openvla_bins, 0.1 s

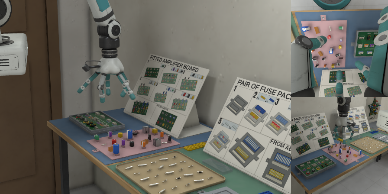R -135 -7 1769, 0 96 27, 40 -24 88, 93, tips 0 -60 147, 113 -37 129, 31 42 147, -31 42 147, -113 -37 129. Base. Camera 650, 0 -96 -27

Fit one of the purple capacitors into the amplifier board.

128 127 127 128 128 128 121 128 130 128 128 128 128 126 126 128 130 126 128 128 128 128 128 128 128
